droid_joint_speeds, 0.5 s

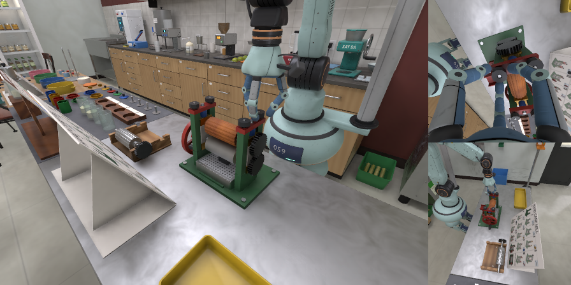R joints -6 -6 117 -1 60 53, 340 36 228, -1 0 -100, 69 -72 -1, 35, tips 0 -25 147, 22 12 146, -22 13 146. Torso joints 208. Base. Camera 751 278 424, -61 -59 -52, -69 72 -1

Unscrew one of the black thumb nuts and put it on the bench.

[0.00, 0.00, 0.00, 0.00, -0.01, 2.25, 0.77, 0.000, 0.007, 0.000, -0.005, -0.003, 0.000, 0.004, -0.003, 0.000, 0.000, 0.000, 0.000, 0.000]
